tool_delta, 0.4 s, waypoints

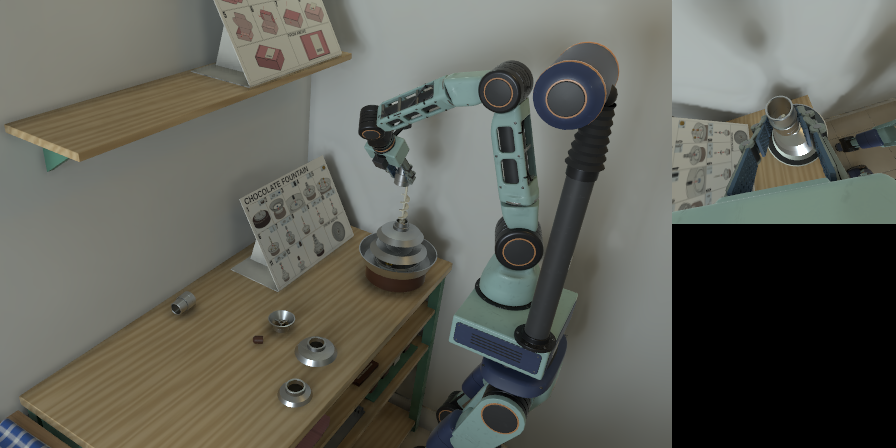R 233 745 1599, 39 73 55, 81 1 -59, 45. Base. Camera 1897, 3 50 87, 100 -6 0

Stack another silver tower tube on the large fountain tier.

R496502546498510502489 B500500500
